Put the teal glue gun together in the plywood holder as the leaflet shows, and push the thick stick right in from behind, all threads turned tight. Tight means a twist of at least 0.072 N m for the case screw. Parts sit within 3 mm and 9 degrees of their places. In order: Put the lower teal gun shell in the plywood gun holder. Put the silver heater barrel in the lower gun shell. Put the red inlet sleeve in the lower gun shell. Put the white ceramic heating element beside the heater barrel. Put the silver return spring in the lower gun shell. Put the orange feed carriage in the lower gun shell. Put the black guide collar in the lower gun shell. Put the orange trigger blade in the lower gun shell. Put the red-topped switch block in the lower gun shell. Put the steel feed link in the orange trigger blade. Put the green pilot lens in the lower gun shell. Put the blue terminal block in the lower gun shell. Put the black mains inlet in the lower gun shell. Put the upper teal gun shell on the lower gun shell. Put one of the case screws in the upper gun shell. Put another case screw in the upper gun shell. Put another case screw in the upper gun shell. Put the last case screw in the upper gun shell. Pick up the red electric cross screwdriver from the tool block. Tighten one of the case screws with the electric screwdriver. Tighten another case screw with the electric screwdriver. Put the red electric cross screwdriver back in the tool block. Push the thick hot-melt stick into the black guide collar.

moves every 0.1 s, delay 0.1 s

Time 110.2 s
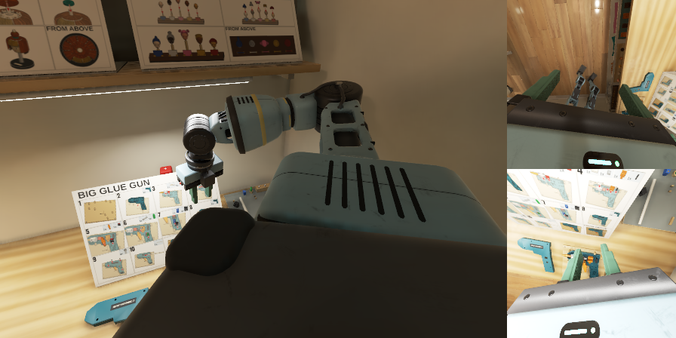C534 R463602368487598515576500565034e546536366 L383560202500600501492499600110e408539137 E430534

R515497534503539501500
R519499537503541500500e501491498
R523503539503541500500
R526506540504540500500
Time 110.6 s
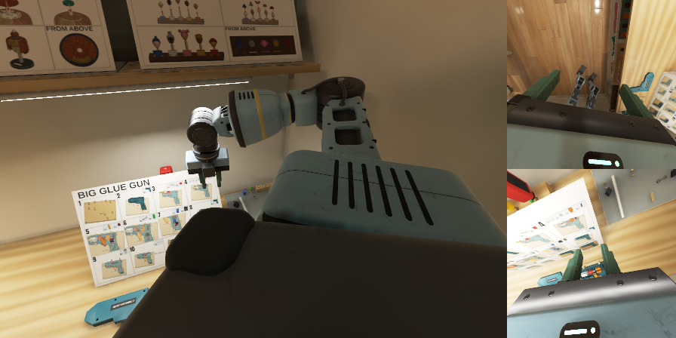C534 R471600384499597524600500505034e547533365 L384560202500600501492499600110e408539137 E430534

R529511541503538499500
R533515542503537498500
R536519543503535498500
R536520542502532498500
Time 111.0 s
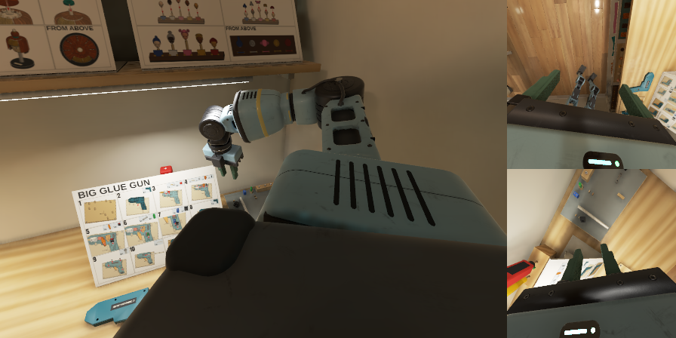C534 R484606403515596524586500449034e547536366 L384560202500600501492499600110e408539137 E430534

R532519535502526498500
R526517528502521499500e498516503
R524514525502519499500e494510502 Le500501500
R526516525501519498500e488498503 Le501500500
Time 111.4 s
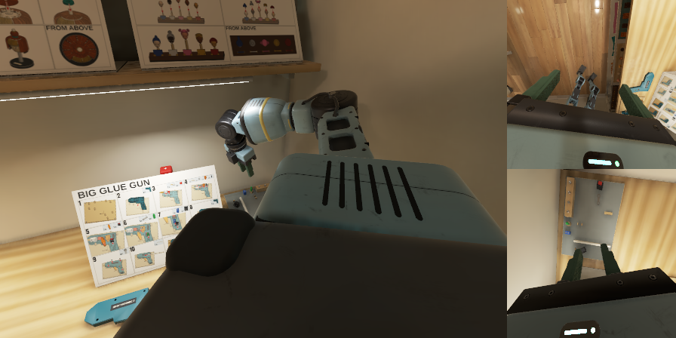C534 R497613418525595519560500420034e546542367 L384560202500600501492499600110e409539137 E430534

R528518525501518498500e481487503
R530522525501519499500e475489503 Le499502502
R535528523501517499500e482505502
R542533518501514499500e490514503
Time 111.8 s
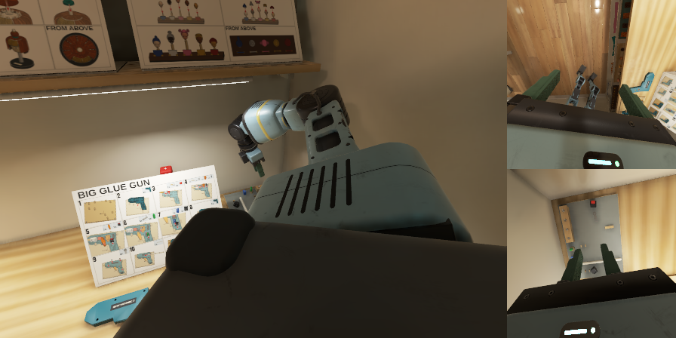C534 R509622429531594511535500406034e537541368 L384560202500600500492500600110e408539138 E430534

R548541511500510499500e497518501
R547541506501507500500e501519502
R541537502501504500500
R533531501501502499500
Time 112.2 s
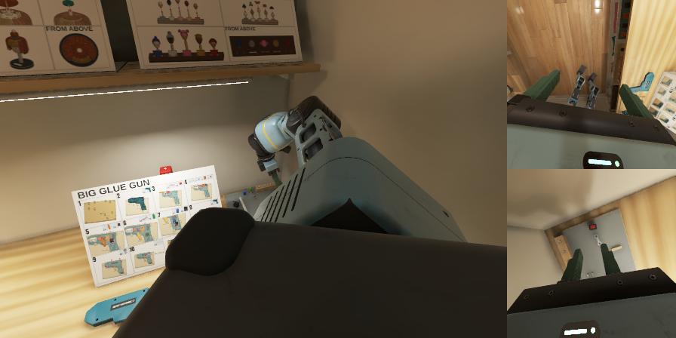C534 R529640433533594507521500402034e536549369 L383560202500600501492499600110e408540137 E430534

R521524501
R510519500500501500500e484509501
R503511500e482504501
R500503501
